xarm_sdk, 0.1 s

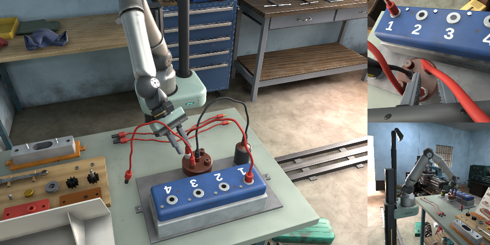R 589 -51 164, 54 35 -76, 36 -92 -16, 25. Base. Camera 1272 -255 819, -76 23 -61, 29 96 -1
arm.set_servo_cartesian([588.9, -51.2, 164.3, -168.3, -38.7, 14.1])
arm.set_gripper_position(194)
base.move(0.0, 0.0, 0.0)

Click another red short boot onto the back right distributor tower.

arm.set_servo_cartesian([544.9, -61.9, 179.4, -167.9, -37.7, 8.3])
arm.set_gripper_position(195)
base.move(0.0, 0.2, 0.0)
